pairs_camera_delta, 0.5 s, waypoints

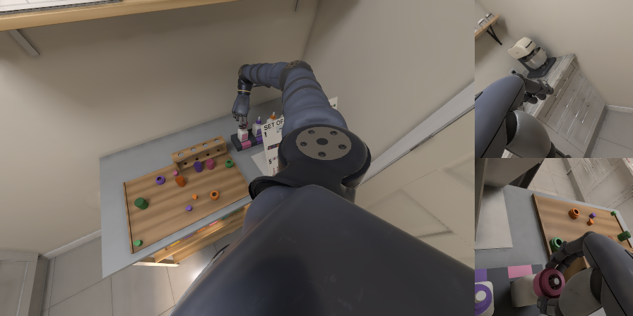R 33 -176 799, 1 57 82, -22 81 -55, 34, tips 15 20 124, 23 69 125, 6 70 125, -10 43 56, -22 42 51. L -553 336 152, -33 46 83, 90 41 13, 96, tips 15 12 123, 21 -106 124, 4 -106 125, -13 -107 122, -28 -104 102. Base. Head -54 55. Camera 703, 0 -57 -82

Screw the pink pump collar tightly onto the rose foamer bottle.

R: position x=+2 y=+5 z=+8 rotation rx=+0.0 ry=+0.3 rz=-0.2 grip=-15 thumb thumb_x=+1 thumb_y=+21 thumb_z=-5 index index_x=-1 index_y=-8 index_z=-2 middle middle_x=+0 middle_y=-11 middle_z=-4 ring ring_x=+0 ring_y=+0 ring_z=+0 little little_x=+1 little_y=-1 little_z=+1 | L: position x=+0 y=+0 z=+0 | base forward=+0 left=+0 turn_left=+0.0 | head pan=+0.1 tilt=+0.0
